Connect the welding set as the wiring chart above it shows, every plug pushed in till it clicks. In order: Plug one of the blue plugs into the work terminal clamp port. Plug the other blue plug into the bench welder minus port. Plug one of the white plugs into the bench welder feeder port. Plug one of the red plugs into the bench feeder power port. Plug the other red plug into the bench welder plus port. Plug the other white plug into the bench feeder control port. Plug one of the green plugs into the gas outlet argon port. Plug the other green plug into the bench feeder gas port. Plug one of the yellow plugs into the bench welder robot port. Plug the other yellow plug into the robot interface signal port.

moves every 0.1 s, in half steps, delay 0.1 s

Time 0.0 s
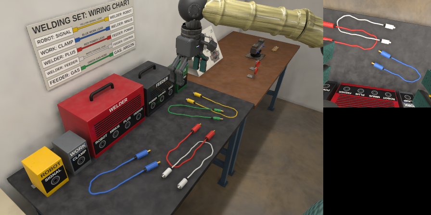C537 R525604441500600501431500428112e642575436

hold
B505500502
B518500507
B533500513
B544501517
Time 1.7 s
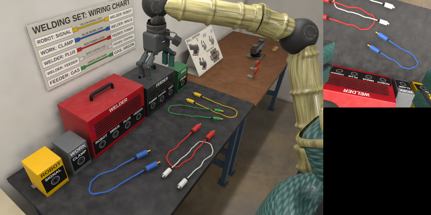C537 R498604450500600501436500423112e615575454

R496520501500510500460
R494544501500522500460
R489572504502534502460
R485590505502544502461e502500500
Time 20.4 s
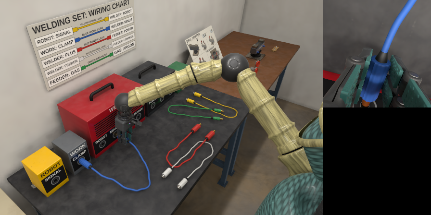C537 R456713478491599506441500419025e574615475

hold
hold
R500500500500500500500
hold
R495500505
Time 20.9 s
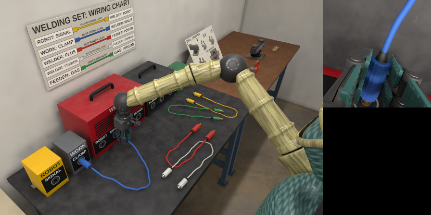C537 R454713480491599507441500419025e572616475

R484500512
R477500517
R475502518
R479502517
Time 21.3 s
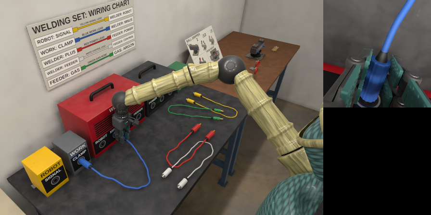C537 R452713481491599506441500419025e570617474

hold
R491502508
R498502502
R504502499e512498508
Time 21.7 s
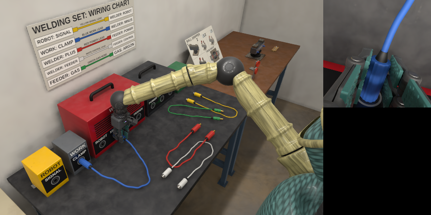C537 R451713482492600506441500419025e569618474

hold
hold
hold
R500500498500500500512
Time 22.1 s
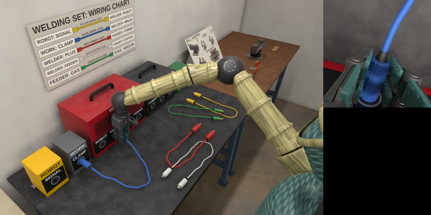C537 R451713482491599507441500419025e570618475

R500500500
R498500500
hold
hold
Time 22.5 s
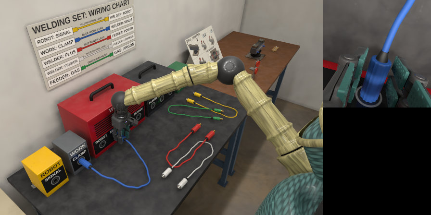C537 R451713482491599507441500419038e570618475

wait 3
R509478494500500500509
R519458486500496500500
R543448471500480500500
R566454455500460500500e570466520
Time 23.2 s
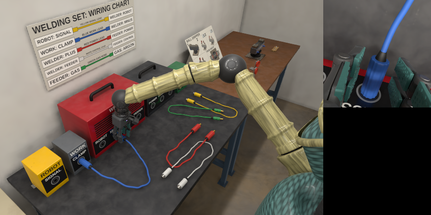C537 R453709481491599507442500418047e573615474

R579466447500448498500e580476530
R584478443498440498500e578488533
R584490441497436496500e574496533
R584494441499436496500e570502532
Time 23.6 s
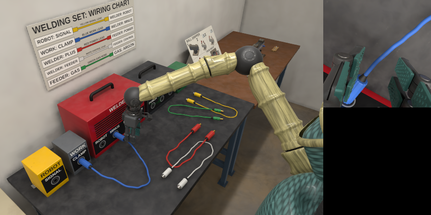C537 R467702471489599504469501405047e589609479

R586498441500436498500e568506533
R586500441500438498500e566508531
R586504441499438496500e559512528
R586512441499436496500e553518528
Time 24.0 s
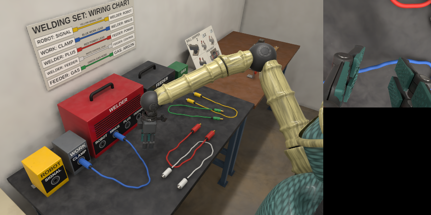C537 R487701457490599499522501402047e605609486

R584522443499436496500e547522527
R579528447499438496500e538524525
R561538459500448498500e523528522
R541544471500462498500e510526518
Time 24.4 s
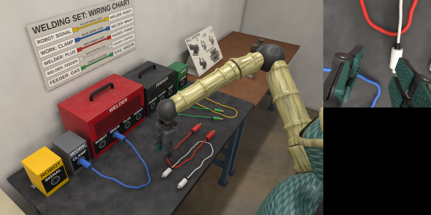C537 R505705445493600496564501423047e615613491

R523538483500480498500e498520511
R511528492
R504514497
hold
